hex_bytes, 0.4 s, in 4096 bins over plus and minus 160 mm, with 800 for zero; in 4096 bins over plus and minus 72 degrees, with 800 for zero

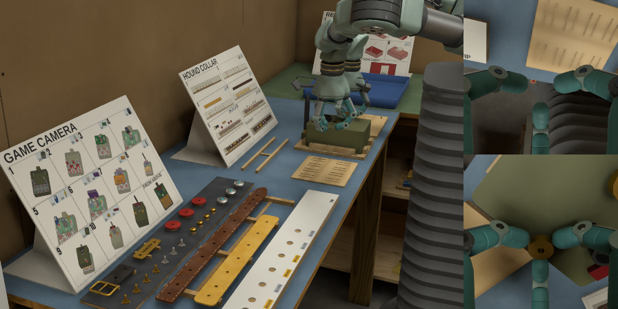R 356 573 1691, 0 100 0, -99 0 11, 26, tips 0 -21 133, 18 11 132, -19 10 133. L 252 511 1406, 1 100 1, -33 0 94, 29, tips 0 23 133, 20 -11 133, -19 -11 133. Base. Camera 663, 0 38 92, 100 0 0

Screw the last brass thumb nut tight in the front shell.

8018068007FD80346AE1B80083F8007CC7D78018347D4801800800800800800800CB3800800800800800800800800800800800800
